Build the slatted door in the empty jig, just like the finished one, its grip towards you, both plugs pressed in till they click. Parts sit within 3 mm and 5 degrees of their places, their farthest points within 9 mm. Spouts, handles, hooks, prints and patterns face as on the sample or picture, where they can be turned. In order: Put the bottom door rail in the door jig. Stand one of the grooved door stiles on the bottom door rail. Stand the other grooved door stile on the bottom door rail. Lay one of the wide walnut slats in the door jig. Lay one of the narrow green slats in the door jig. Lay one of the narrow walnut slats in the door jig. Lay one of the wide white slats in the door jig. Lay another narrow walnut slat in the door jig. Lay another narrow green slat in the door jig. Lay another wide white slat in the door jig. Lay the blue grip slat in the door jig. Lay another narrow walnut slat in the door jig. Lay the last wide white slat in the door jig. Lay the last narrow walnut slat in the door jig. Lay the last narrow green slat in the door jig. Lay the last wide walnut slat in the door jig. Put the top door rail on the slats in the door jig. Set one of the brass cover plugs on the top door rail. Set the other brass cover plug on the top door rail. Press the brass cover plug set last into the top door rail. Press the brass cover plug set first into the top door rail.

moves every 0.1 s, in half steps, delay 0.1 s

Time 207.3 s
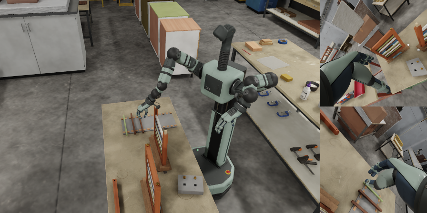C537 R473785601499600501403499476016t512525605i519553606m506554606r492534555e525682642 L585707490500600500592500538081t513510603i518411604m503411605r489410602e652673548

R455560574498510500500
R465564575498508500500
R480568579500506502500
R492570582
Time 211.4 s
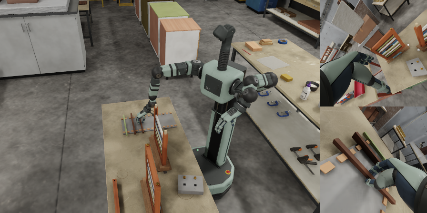C537 R468846656499600501403499477014t513526605i519552606m505553606r492534555e500729663 L585707490500600500592500538081t513510603i518411604m503411605r489410602e652673548

Rt500503499i500497499m500498499
Rt501508497i499495498m500496498r500500499
Rt501513495i499494497m500495496r500500497
Rt501514495i499493497m500494497
hold
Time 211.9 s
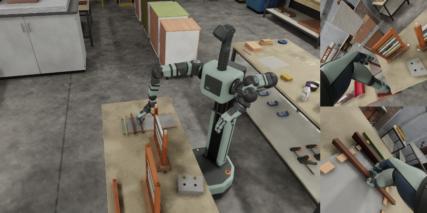C537 R468846656499600501403499477008t513529605i520549606m505549606r492534554e500729663 L585707490500600500592500538081t513510603i518411604m503411605r489410602e652673548

Rr500500498
Rr500500498
Rr500500498
hold
R502494502r500500498
R502476502
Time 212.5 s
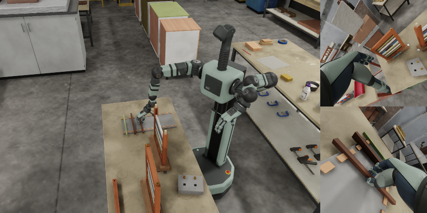C537 R468846656499600501403499477007t513529604i520549606m506549605r492534550e500729663 L585707490500600500592500538081t513510603i518411604m503411605r489410602e652673548

R502454500
R499436494498504500500t502512496r500501498
R496426486500508498500
R488434467501514492500
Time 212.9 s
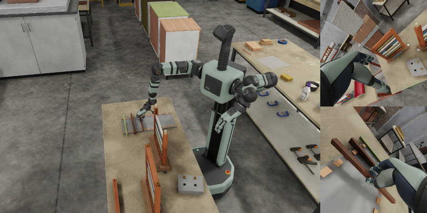C537 R467838655499600500402499478007t513529604i520549605m506549606r492534549e500720664 L585707490500600500592500538081t513510603i518411604m503411605r489410602e652673548

R479442448501522490500
R474444435502530488500r500501499
R473438427502532486500
R483428426501524488500
